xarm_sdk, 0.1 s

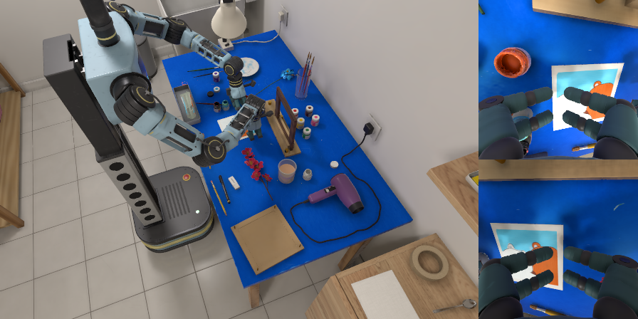R 478 -102 36, -1 21 -98, 0 -98 -21, 12, tips 19 -14 109, 19 14 109, -19 14 109, -19 -14 109. L 478 44 38, 0 -21 -98, 0 -98 21, 13, tips 19 14 110, 19 -14 109, -19 -14 109, -19 14 109. Base. Camera 161 -975 1185, 16 54 -83, 94 -34 -5
right.set_servo_cartesian([478.2, -101.6, 36.0, -167.9, 0.4, 0.0])
right.set_gripper_position(89)
right.move_thumb(18.6, -13.8, 108.9)
right.move_index(18.6, 14.2, 108.6)
right.move_middle(-18.6, 14.0, 108.7)
right.move_ring(-18.6, -14.2, 108.8)
left.set_servo_cartesian([478.4, 43.9, 38.2, 167.7, 0.0, 0.0])
left.set_gripper_position(96)
left.move_thumb(18.6, 14.4, 109.5)
left.move_index(18.6, -14.4, 108.8)
left.move_middle(-18.6, -14.4, 109.1)
left.move_ring(-18.6, 13.7, 108.8)
base.move(0.0, 0.0, 0.0)

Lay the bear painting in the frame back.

right.set_servo_cartesian([478.6, -101.3, 31.7, -167.9, 0.4, 0.0])
right.set_gripper_position(91)
right.move_thumb(18.6, -13.8, 109.4)
right.move_index(18.6, 14.4, 108.8)
right.move_middle(-18.6, 14.2, 108.8)
right.move_ring(-18.6, -14.5, 108.7)
left.set_servo_cartesian([478.3, 43.3, 33.9, 167.7, 0.0, 0.2])
left.move_thumb(18.6, 14.4, 109.6)
left.move_index(18.6, -14.5, 108.7)
left.move_middle(-18.6, -14.5, 109.0)
left.move_ring(-18.6, 14.3, 109.2)
base.move(0.0, -0.1, 0.0)
